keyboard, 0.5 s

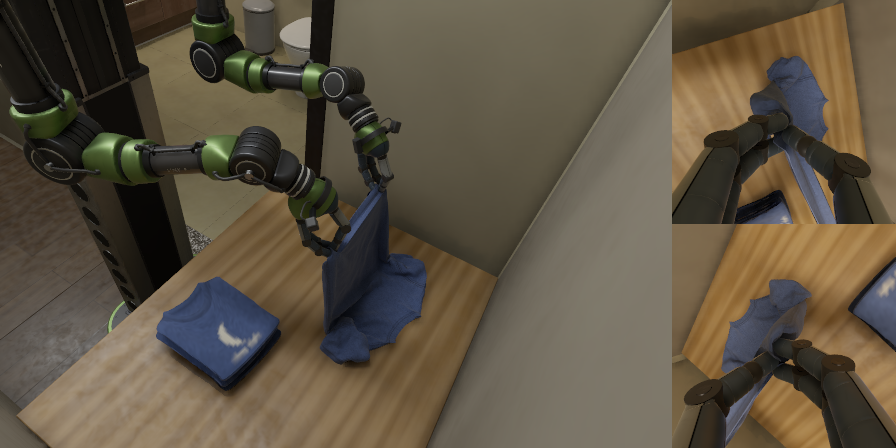R 39 645 535, 29 94 -18, -95 26 -15, 0, tips 0 -13 143, 12 -2 146, -12 -4 143. L 157 645 728, 29 94 -18, 51 -31 -80, 0, tips 0 7 145, 12 -5 147, -12 -3 146. Base. Camera 903, 7 73 68, 100 -9 0

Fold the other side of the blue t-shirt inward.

R> a34 f42 w21 k1 q2 L> a34 f42 w22 i1 e1
